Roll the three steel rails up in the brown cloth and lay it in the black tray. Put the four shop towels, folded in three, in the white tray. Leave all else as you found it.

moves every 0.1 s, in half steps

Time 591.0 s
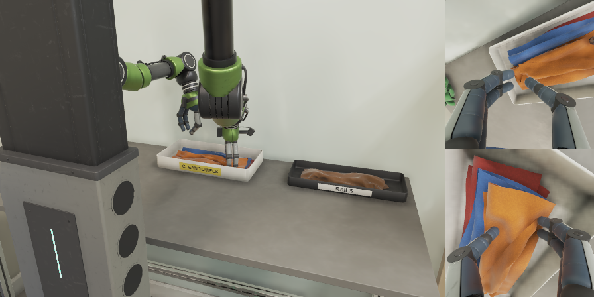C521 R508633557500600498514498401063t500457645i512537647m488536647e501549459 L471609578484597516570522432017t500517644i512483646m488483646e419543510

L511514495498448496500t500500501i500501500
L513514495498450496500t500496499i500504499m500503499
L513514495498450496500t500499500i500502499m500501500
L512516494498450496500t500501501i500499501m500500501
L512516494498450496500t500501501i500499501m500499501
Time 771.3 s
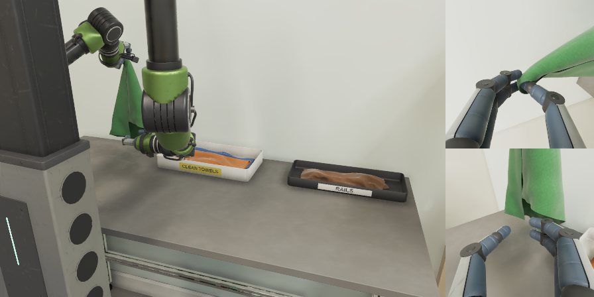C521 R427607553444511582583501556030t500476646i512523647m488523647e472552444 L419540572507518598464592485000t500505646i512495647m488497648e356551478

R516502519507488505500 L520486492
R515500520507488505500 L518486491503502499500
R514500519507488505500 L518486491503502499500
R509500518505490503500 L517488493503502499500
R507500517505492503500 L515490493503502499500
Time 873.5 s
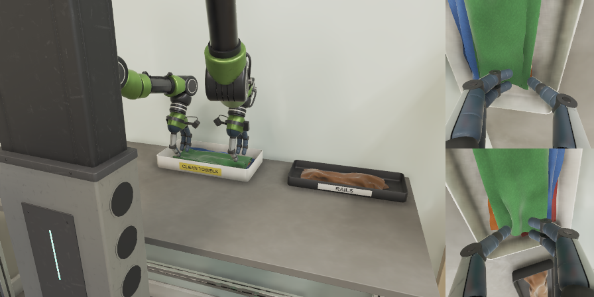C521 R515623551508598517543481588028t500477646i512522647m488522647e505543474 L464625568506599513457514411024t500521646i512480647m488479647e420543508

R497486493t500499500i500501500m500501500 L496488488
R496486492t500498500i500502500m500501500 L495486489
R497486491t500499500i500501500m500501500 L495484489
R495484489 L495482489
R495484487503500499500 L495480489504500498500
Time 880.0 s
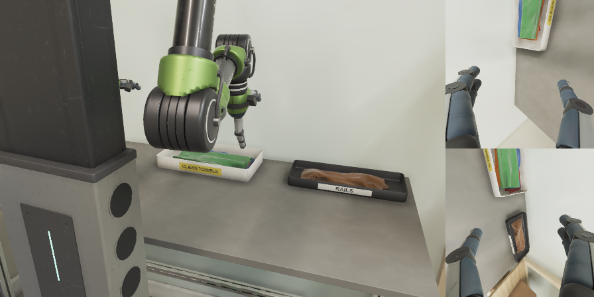C521 R520575499528567568526426562126t500426645i512573646m488573646e487541391 L425575538528568568474574438126t500575645i512427647m488427647e376541437

R499490477503500499500t500498500 L485490483
L489494488
R498496492 L493496493
hold
hold
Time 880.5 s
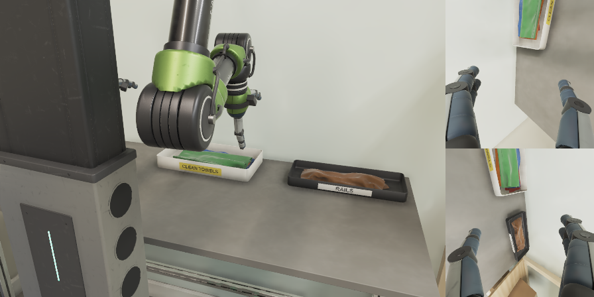C521 R520574496529567569526426562126t500425645i512574646m488574647e485539388 L424574536529567569474574438126t500575645i512426647m488426647e375539433

hold
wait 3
R502500501 L501500503
hold
hold
hold
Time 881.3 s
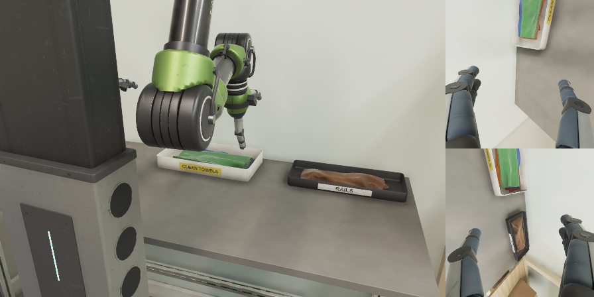C521 R520574496529567569526426562126t500425645i512574646m488574647e485539388 L424575537529567569474574438126t500575645i512426647m488426647e375539433

hold
hold
hold
hold
hold
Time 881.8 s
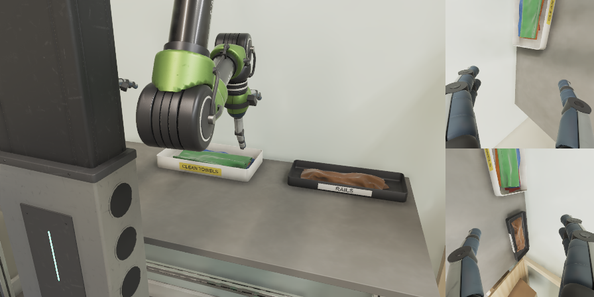C521 R520574496529567569526426562126t500425645i512574646m488574647e485539388 L424575537529567569474574438126t500575645i512426647m488426647e375539433

hold
hold
hold
hold
hold
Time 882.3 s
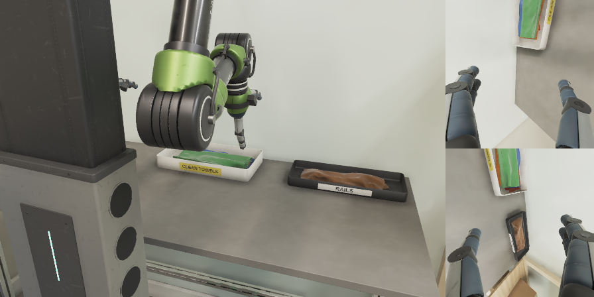C521 R520574497529567569526426562126t500425645i512574646m488574647e485539388 L424575537529567569474574438126t500575645i512426647m488426647e375539433

done
